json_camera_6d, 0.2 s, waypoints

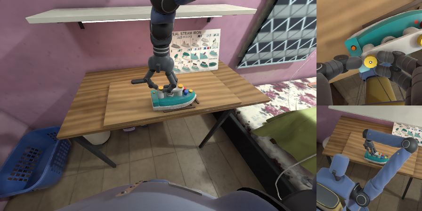R 11 -84 541, 0 67 74, 96 19 -18, 24, tips 0 -24 158, 15 23 160, -15 23 160. Base. Head 3 48. Camera 479, 0 -67 -74
{"arm": {"position": [0.011, -0.084, 0.541], "rotation": [0.262, -0.719, 0.643, 0.965, 0.194, -0.177], "gripper": 0.024, "thumb": [0.000, -0.024, 0.158], "index": [0.015, 0.023, 0.160], "middle": [-0.015, 0.023, 0.160]}, "base": [0.000, 0.000, 0.000], "head": [0.045, 0.837]}

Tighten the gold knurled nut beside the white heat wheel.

{"arm": {"position": [0.011, -0.084, 0.541], "rotation": [-0.170, -0.733, 0.658, 0.985, -0.127, 0.113], "gripper": 0.025, "thumb": [0.000, -0.024, 0.158], "index": [0.015, 0.022, 0.160], "middle": [-0.015, 0.023, 0.160]}, "base": [0.000, 0.000, 0.000], "head": [0.045, 0.836]}
